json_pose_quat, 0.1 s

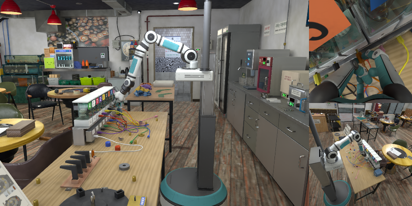R 700 99 971, 60 -7 -80, -80 -13 -59, 39, tips 0 28 100, 13 0 143, 16 22 108, -16 22 108, -13 0 143. Base. Camera 106 2040 1418, 12 -97 -21, -99 -12 -1
{"arm": {"position": [0.700, 0.099, 0.971], "rotation": [0.183, -0.704, 0.634, -0.262], "gripper": 0.039, "thumb": [0.000, 0.028, 0.100], "index": [0.013, 0.000, 0.143], "middle": [0.016, 0.022, 0.108], "ring": [-0.016, 0.022, 0.108], "little": [-0.013, 0.000, 0.143]}, "base": [0.000, 0.000, 0.000]}

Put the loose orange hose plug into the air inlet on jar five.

{"arm": {"position": [0.705, 0.099, 0.972], "rotation": [0.187, -0.703, 0.633, -0.265], "gripper": 0.038, "thumb": [0.000, 0.028, 0.099], "index": [-0.001, 0.000, 0.135], "middle": [0.015, 0.022, 0.109], "little": [0.001, 0.000, 0.135]}}
